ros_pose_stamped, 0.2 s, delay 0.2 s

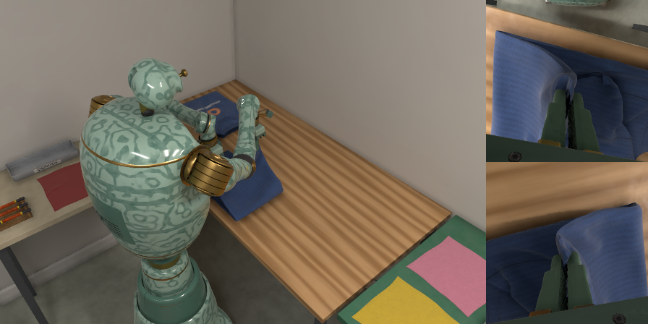R 531 -2 169, 9 -10 -99, -19 -98 8, 4. L 325 37 169, 5 -9 -99, 19 98 -8, 5. Base. Camera -553 -885 1245, 58 51 -64, 65 -76 -2
right_pose: {position: {x: 0.5306, y: -0.0022, z: 0.1687}, orientation: {x: 0.993, y: -0.094, z: 0.049, w: 0.047}}
right_gripper: {position: 0.0043}
left_pose: {position: {x: 0.3255, y: 0.0373, z: 0.1689}, orientation: {x: 0.092, y: 0.994, z: -0.044, w: 0.029}}
left_gripper: {position: 0.0052}
base: {forward: 0.0000, left: 0.0000, turn_left: 0.000}

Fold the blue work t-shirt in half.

right_pose: {position: {x: 0.5306, y: -0.0038, z: 0.1688}, orientation: {x: 0.993, y: -0.094, z: 0.049, w: 0.047}}
right_gripper: {position: 0.0000}
left_pose: {position: {x: 0.3250, y: 0.0361, z: 0.1694}, orientation: {x: 0.092, y: 0.994, z: -0.044, w: 0.029}}
left_gripper: {position: 0.0000}
base: {forward: 0.0063, left: 0.0315, turn_left: 0.000}
